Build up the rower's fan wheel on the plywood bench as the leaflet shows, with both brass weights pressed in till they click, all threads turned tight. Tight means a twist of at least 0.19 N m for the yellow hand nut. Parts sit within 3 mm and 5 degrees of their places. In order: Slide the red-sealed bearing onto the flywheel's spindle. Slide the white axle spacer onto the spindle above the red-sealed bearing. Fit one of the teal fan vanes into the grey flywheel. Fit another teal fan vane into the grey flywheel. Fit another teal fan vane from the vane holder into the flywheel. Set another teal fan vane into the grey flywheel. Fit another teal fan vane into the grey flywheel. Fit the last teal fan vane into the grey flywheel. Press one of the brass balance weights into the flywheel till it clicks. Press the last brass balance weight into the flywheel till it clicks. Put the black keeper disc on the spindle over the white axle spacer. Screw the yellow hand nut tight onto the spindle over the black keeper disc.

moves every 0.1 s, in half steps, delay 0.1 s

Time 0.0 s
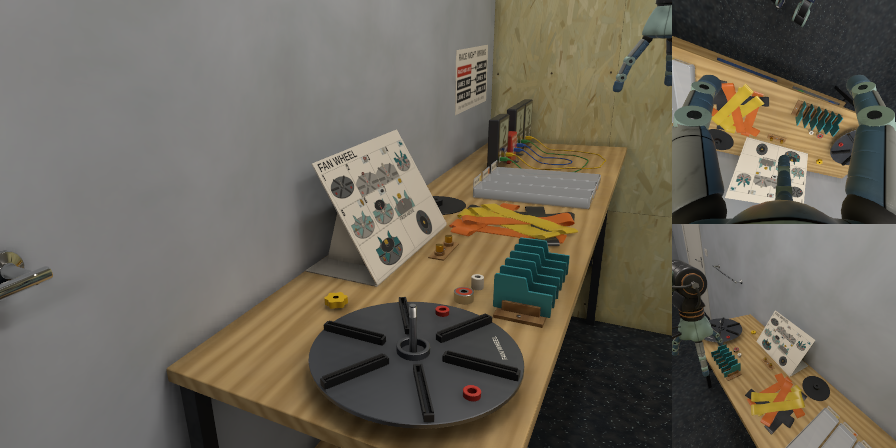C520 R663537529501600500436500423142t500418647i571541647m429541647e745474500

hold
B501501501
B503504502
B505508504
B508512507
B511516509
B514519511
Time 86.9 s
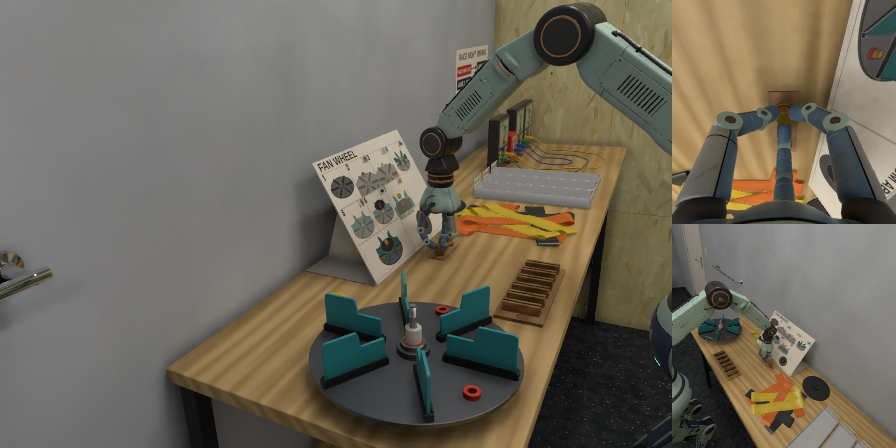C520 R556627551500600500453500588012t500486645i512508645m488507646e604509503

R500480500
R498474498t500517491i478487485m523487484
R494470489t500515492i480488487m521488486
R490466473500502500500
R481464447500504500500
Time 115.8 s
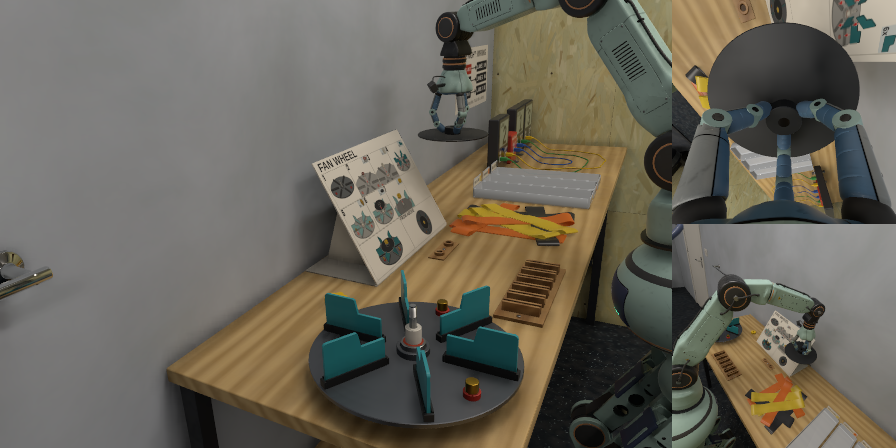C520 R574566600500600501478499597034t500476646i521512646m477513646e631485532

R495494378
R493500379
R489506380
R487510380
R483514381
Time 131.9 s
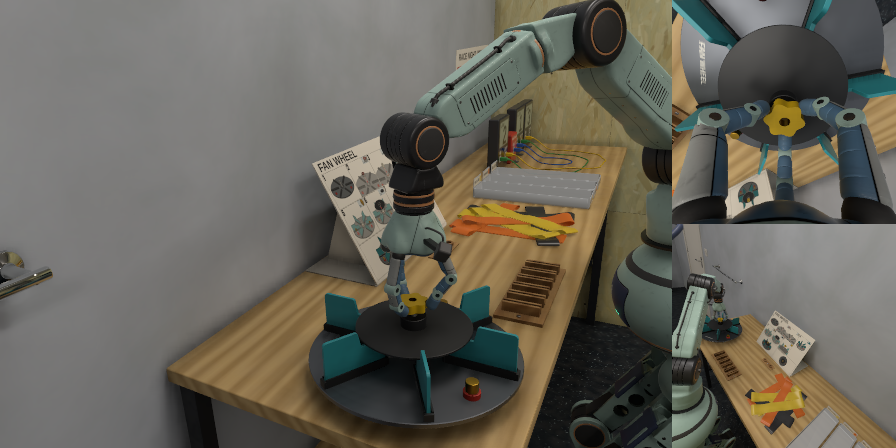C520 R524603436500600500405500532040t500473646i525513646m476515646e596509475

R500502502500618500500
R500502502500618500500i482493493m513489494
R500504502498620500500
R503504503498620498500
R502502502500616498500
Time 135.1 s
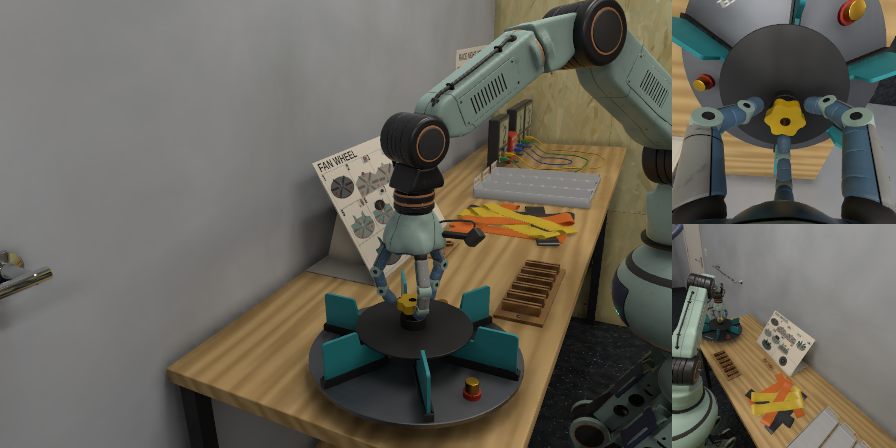C520 R524603437500600500434500425054t500465646i530517646m470517646e596509475

R500500500500392500500
R500500500502392500500
R500500500502390502500
R500500500500390502500
R500500500500390500500
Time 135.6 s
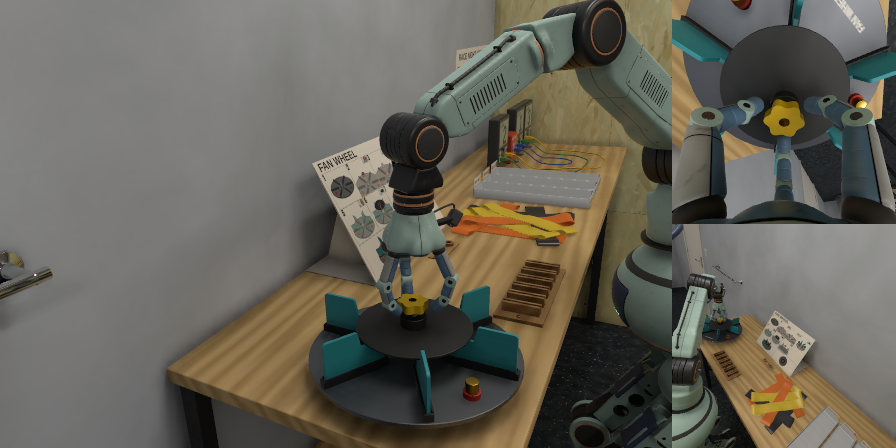C520 R524603437500600500521500402054t500465646i530517646m470517646e596509475

R500500500502390500500
R500500500502390502500
R500500500500392502500
R500500500500392500500t500505500i496498500m503498500
R500500500502390500500
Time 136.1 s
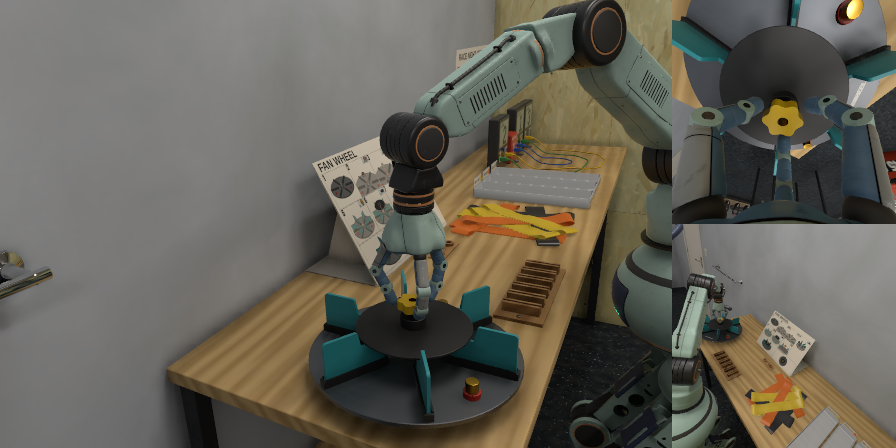C520 R524603437500600500598500478053t500466646i530517646m470517646e596509475

R500500500502396502500t500505500i496498500
R500500500500436502500t500500501i496498500m503498500
R500502500500488500500t500499500i496498500m503498501
R500502500500546500500i496498501m503498501
R500502500498594500500i496498500m504498500
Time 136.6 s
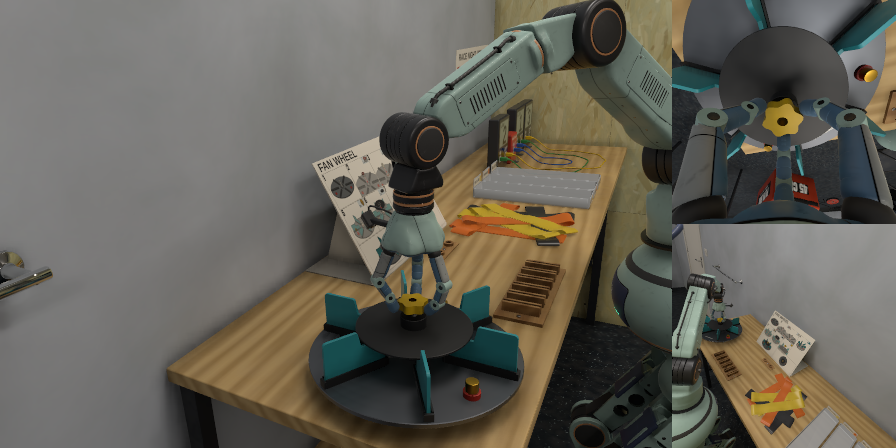C520 R524604437500600500598500520044t500469647i524514647m474515647e596509475

R500500500498614498500t500505499i497498499m504498499
R500500500498618498500t500510497i490495495m510494495
R498502498500616500500t500515495i484492492m516490492
R500500500500616500500i483491492m517488492
R500500500498618500500m516488493
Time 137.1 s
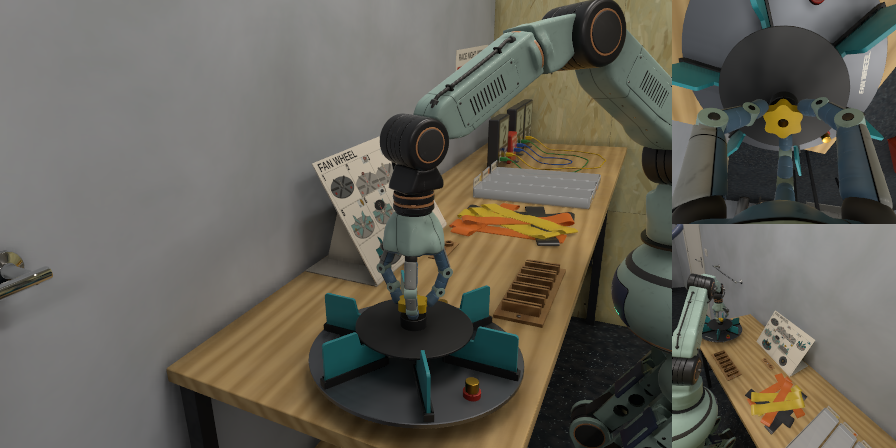C520 R524604437500600500555500417041t500471646i524512646m476517646e596509475

R498500500498618498500i483492493
R498498500498618498500
R498498502500618498500i483493493m515487493
R498500502500618500500
R498500502498618500500
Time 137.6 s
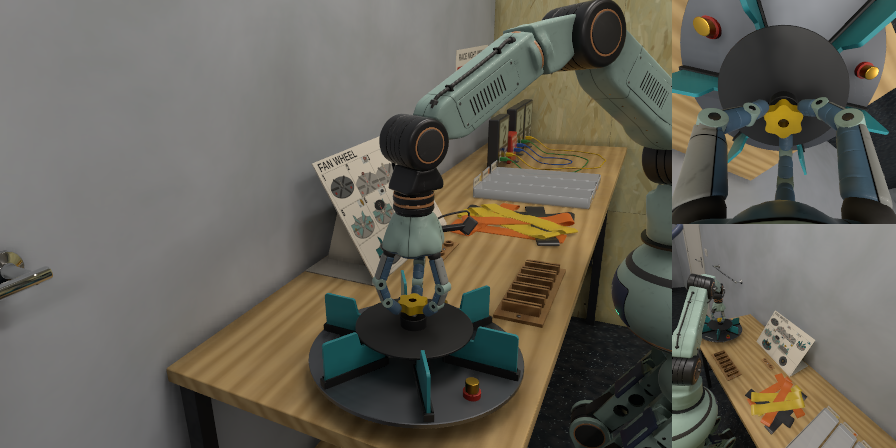C520 R524604436500600500459500409041t500472646i524513646m476517646e596510475

R498498502498616500500
R499500504498616498500
R499500504498620498500i482493492
R501498504500620500500
R501500504500618500500
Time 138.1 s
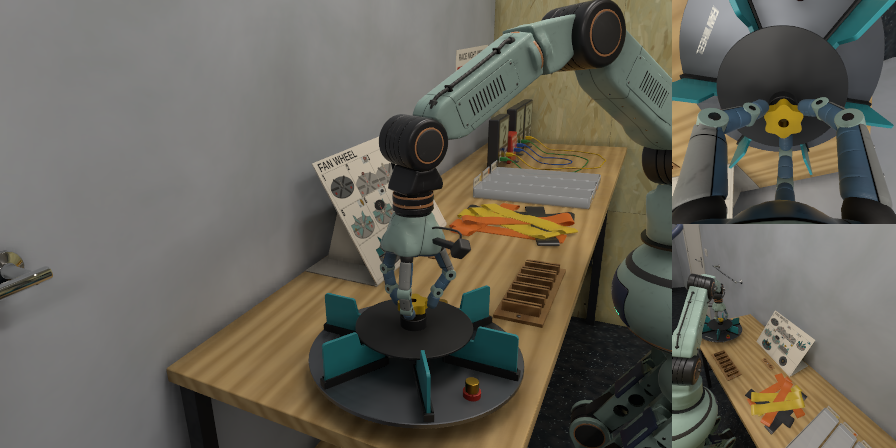C520 R524604436500600500400500497041t500472646i524513646m476517646e596510475

R501500504498618500500
R501498506498616498500
R503500505500618498500
R503500503500618500500i481494492
R503500503500618500500
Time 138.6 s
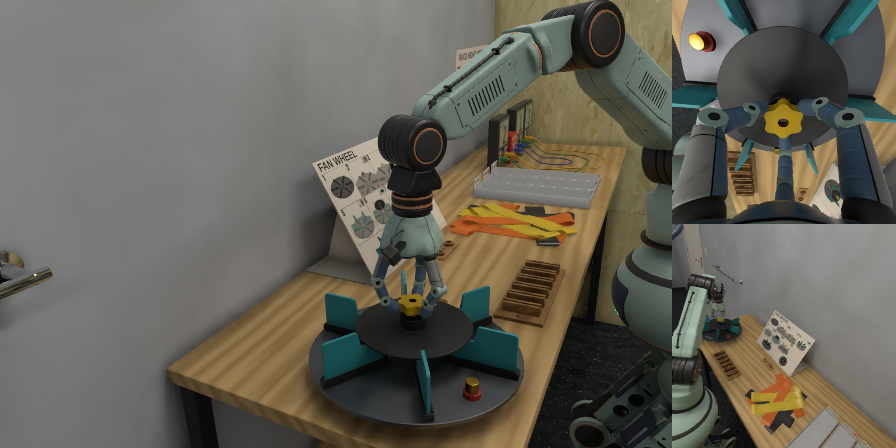C520 R524604436500600500454500589041t500471646i524513646m476516646e596510475

R505500503498616498500
R505500503498616498500
R504500501500616500500
R504500501500610500500
R504498499500570500500
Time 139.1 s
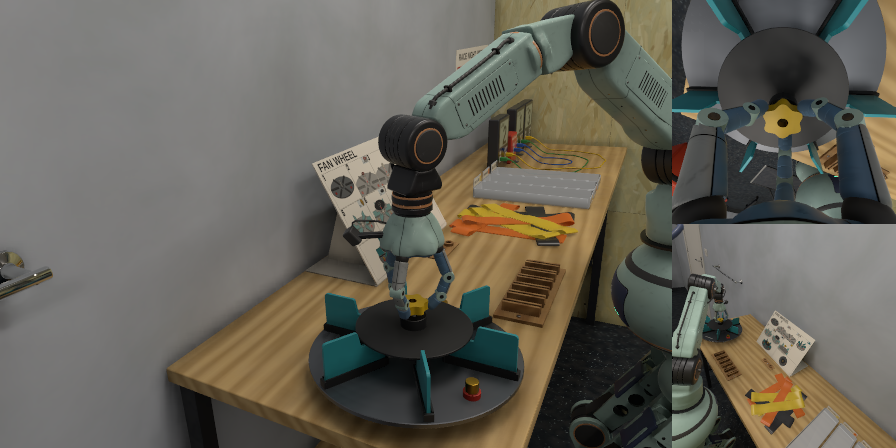C520 R524604437499600500558500582041t500471646i523513646m476516646e596510475

hold
Ri482496493
hold
Rt500510497i486496495m512491495
Rt500503499i495498499m504497499
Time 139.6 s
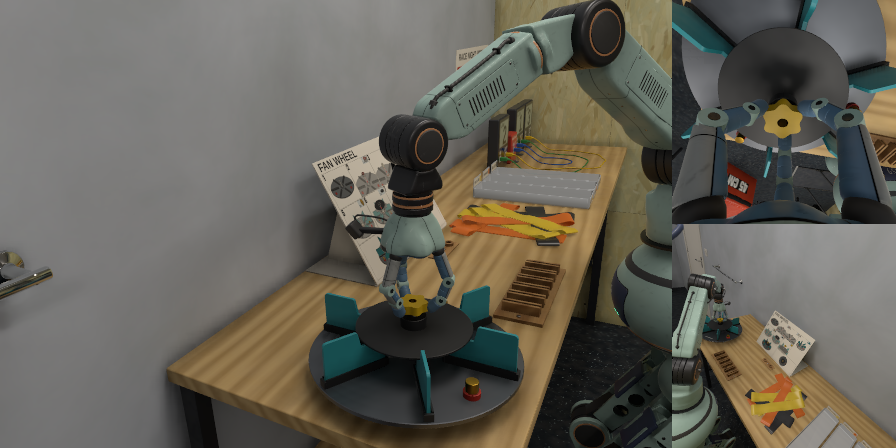C520 R524604437499600500574500568041t500471646i523513646m475516646e596509475

R504496499t500499500i501500500m499501500
Rt500497500i503501500m497502500
R502498500500492500500t500496500i504503500m496503500
R502498500500450500500
R500500500500406500500i503502500m498501500
R500500500502386500500i503502500m498500500
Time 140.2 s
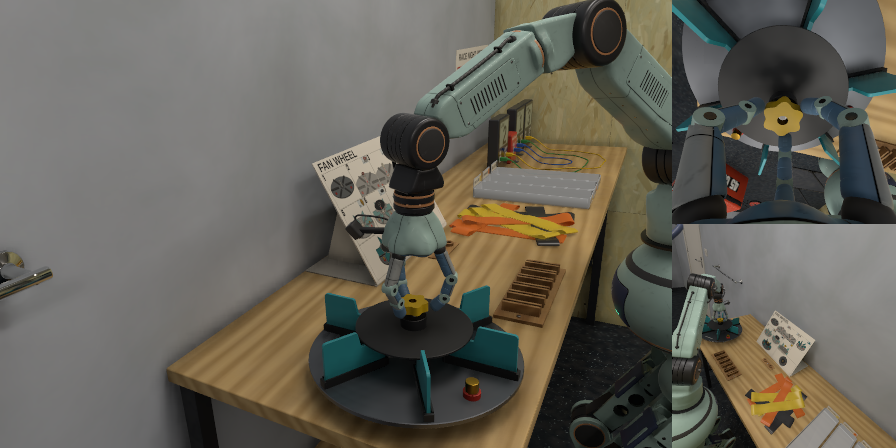C520 R524604437500600500553500585051t500466647i528515647m472518647e596509475

R500500500502384500500
R500500500500382500500m499499500
R500502500500382500500
R500500500502384502500
R500500500502382502500
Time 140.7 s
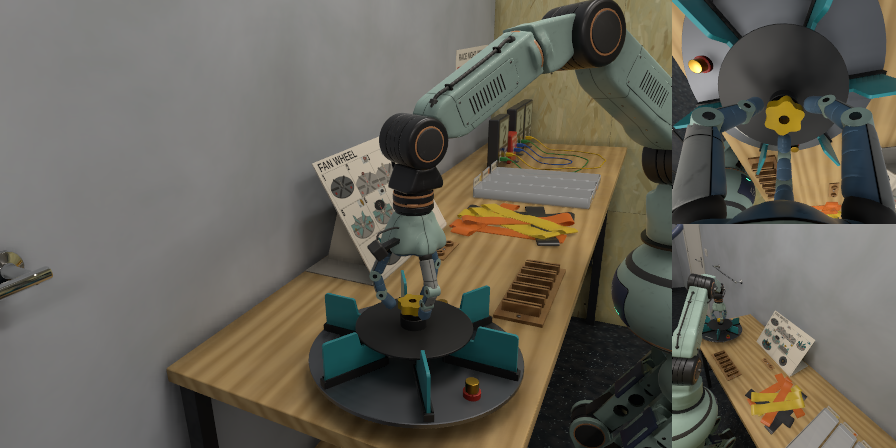C520 R524604437500600500458500591054t500466647i530517647m470518647e596509475

R500500500500382500500
R500500500500384500500
R500500500502384500500
R500500500502382500500
R500500500500384500500
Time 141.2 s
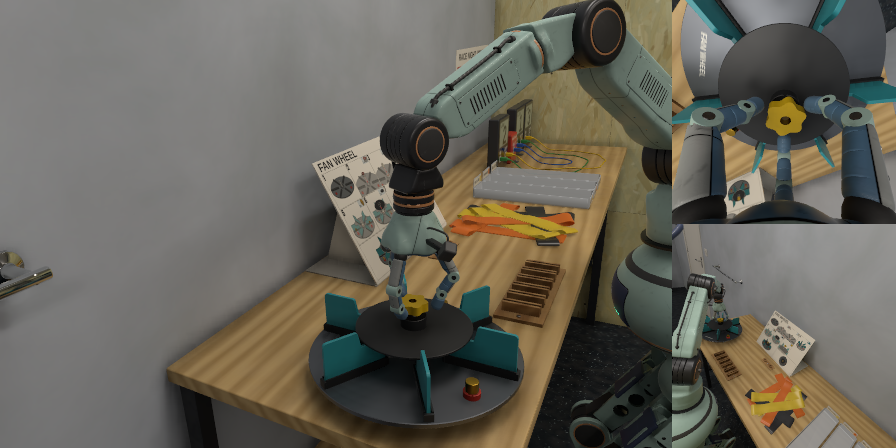C520 R524604437500600500400500501054t500466647i530517647m470517647e596509475

R500500500500384502500
R500500500502382502500
R500500500502384500500
R500500500502382500500
R500500500500382502500
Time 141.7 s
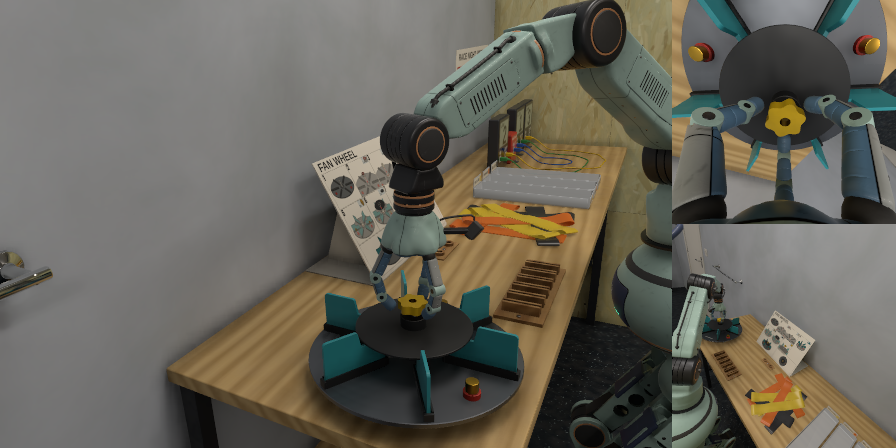C520 R524604437500600500455500411054t500466647i530517647m470517647e596509475

R500500500500384502500
R500500500502384500500
R500500500502384500500
R500500500502384502500
R500500500500382502500
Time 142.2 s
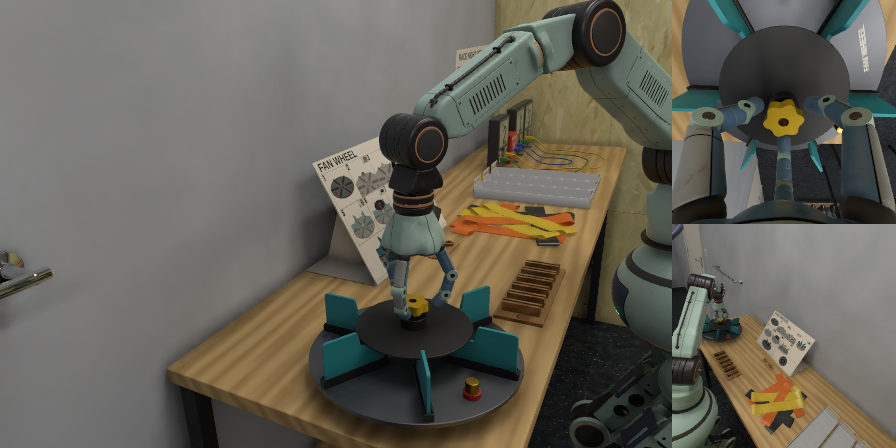C520 R524604437500600500560500420054t500466647i530517647m470517647e596509475

R500500500500382500500t500505500i495498500m504497500
R500500500502382500500
R500500500502390502500t500505500i495498500m504497500
R500500500500432502500t500505500i495497500m505498500
R500500500500484500500t500500499i495497500m501500500
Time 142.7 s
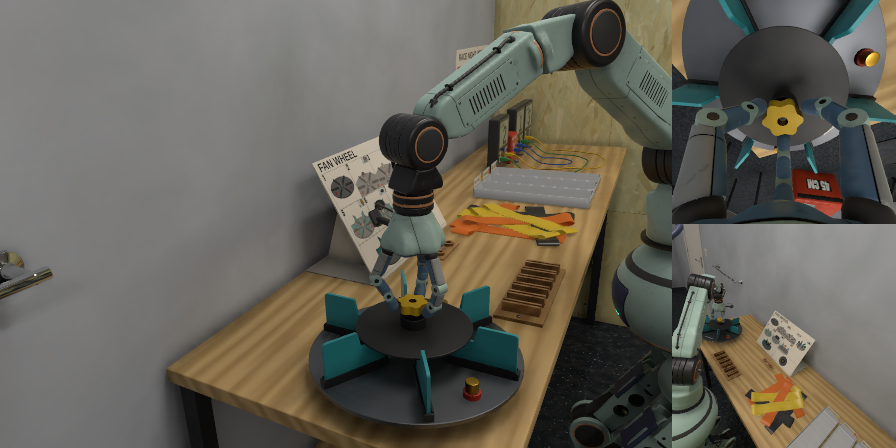C520 R524604437500600500599500517046t500469647i526515647m473515647e596509475

R500502500500546498500i495497500
R500502500498596498500t500505498i496497498m506497498
R500502500498614500500t500511497i489495495m512492495
R500502498500618500500t500515496i483493492m518488492
R500502498500618500500i482492492m518487492
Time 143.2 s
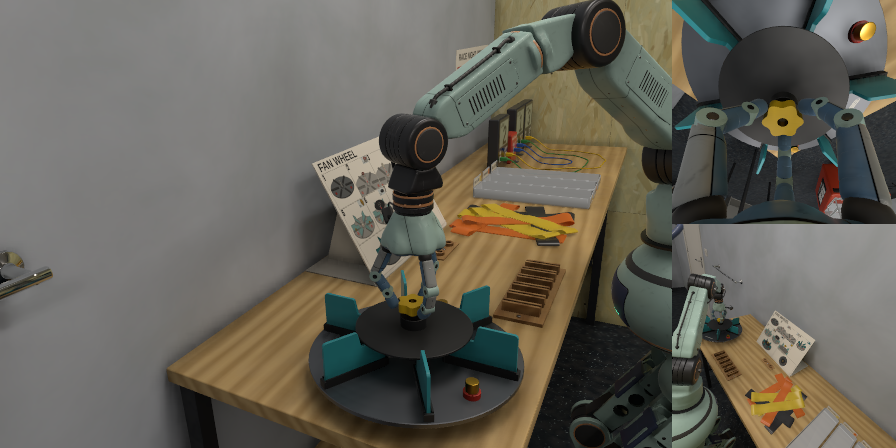C520 R524604437500600499595500469042t500471646i524513647m474516647e596509475

R500500500498618500500
R500500500498620498500i483493492m517486492
R498500500498618498500m516486493
R498500500500618498500
R498500500500618498500
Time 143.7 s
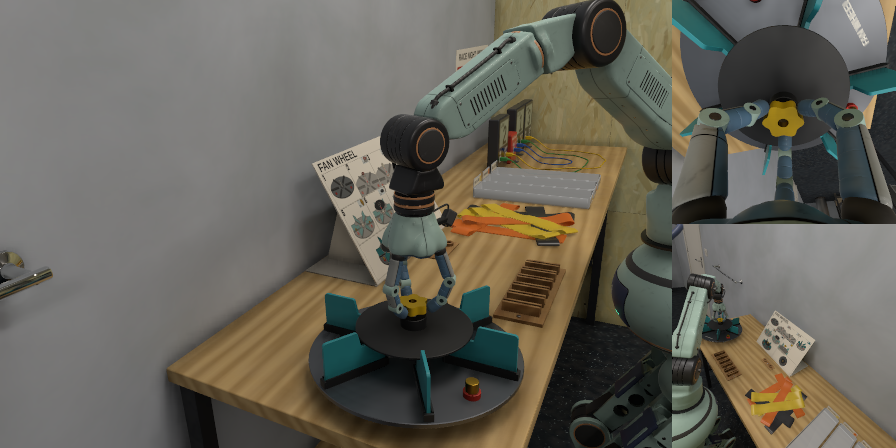C520 R524604437500600500514500401041t500472646i523513646m475516647e596509475

R498502500498620500500
R498502502498616500500
R498500502498616498500i482493493m516485492
R499500504498618498500
R499502504500618500500
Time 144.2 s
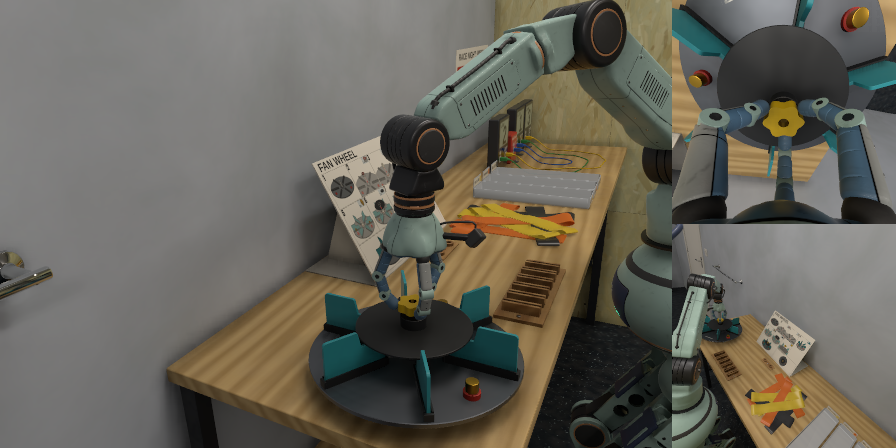C520 R524604436500600500417500444041t500472646i523513646m475516647e596510475

R499502504500618500500
R501500504498618500500i481493492m515484492
R501500506498620498500
R501502506498618498500
R503502505500616500500
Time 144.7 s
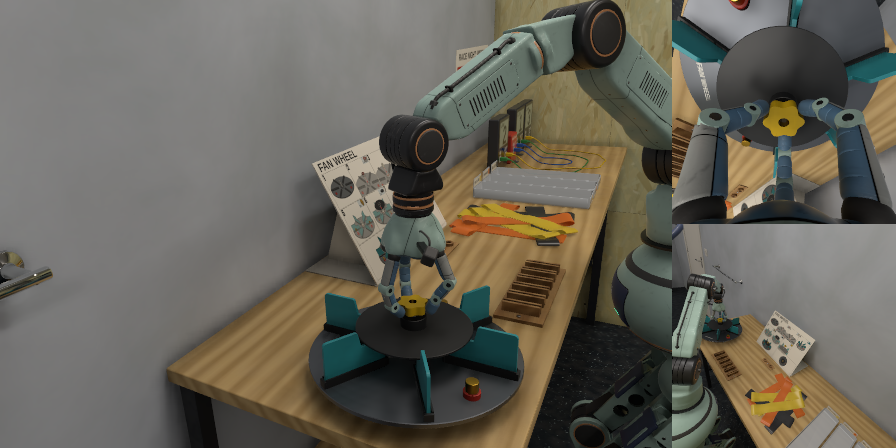C520 R524604436500600500414500551041t500472646i524514647m475516647e596510475

R503500505500616500500
R505502503500616498500
R505502503500618498500i481495492
R505502503500618500500
R504500501500618500500
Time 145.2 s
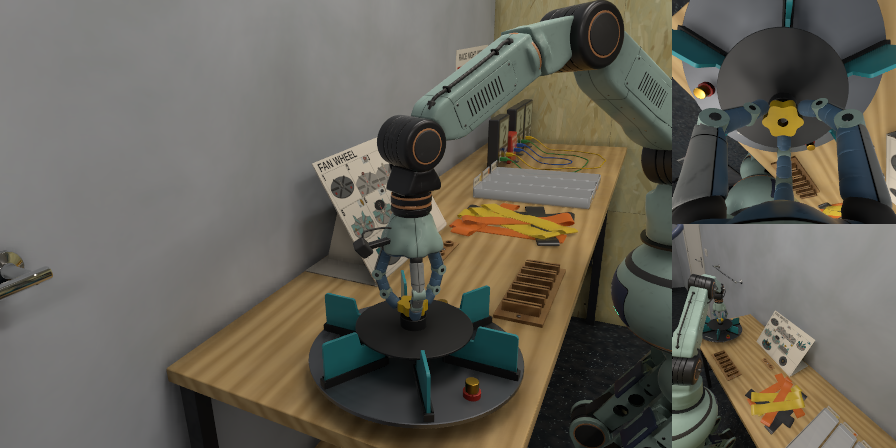C520 R523604437500600500507500600041t500472646i523514646m474515646e596510475

R506500501500610500500
R504502499500570500500
hold
hold
hold
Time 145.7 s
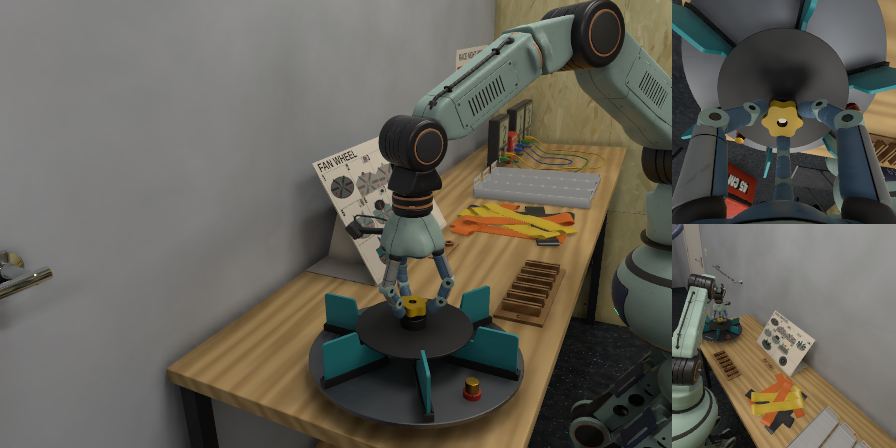C520 R524604437499600500574500568041t500471647i522514646m474514647e596510475

R503498497t500507498i491497497m508493497
Rt500499500i499500500m501500500
Rt500498500i502501500m498501500
R503498497500492500500t500496500i503502500m497502500
R504500499500450500500t500495500i506504500m495502500
R502500500502404500500t500495500i506504500m497502500
R498500500502386500500t500498500i505502500
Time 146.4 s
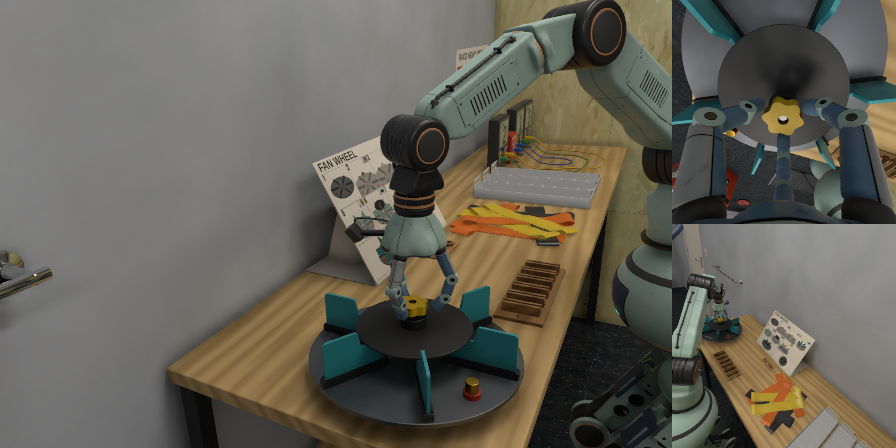C520 R524604437500600500554500584051t500466647i527517647m470516647e596509475

R498500500500384500500i502500500
R500500500500382500500
R500500500502382502500
R500500500502382502500
R500500500500382500500
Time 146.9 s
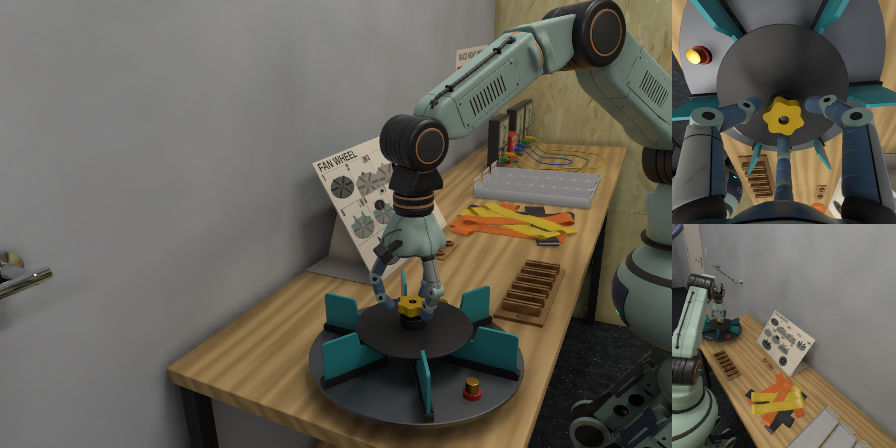C520 R524604437499600500448499585055t500465647i531518647m469517647e596510475

R500500500500382500500
R500500500502382500500
R500500500502382500500
R500500500500384500500
R500500500500384500500
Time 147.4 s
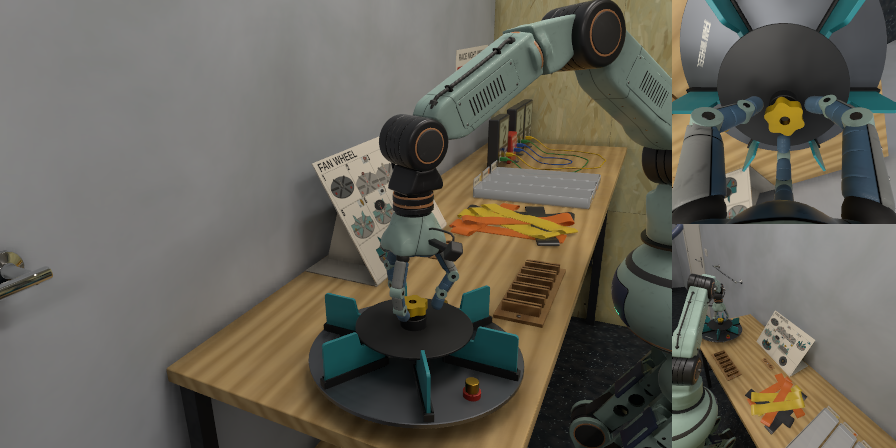C520 R524604437500600500401500490055t500465647i531518647m469517647e596510475

R500500500502384502500
R500500500502382502500
R500500500502384500500
R500500500500382500500
R500502500500382500500
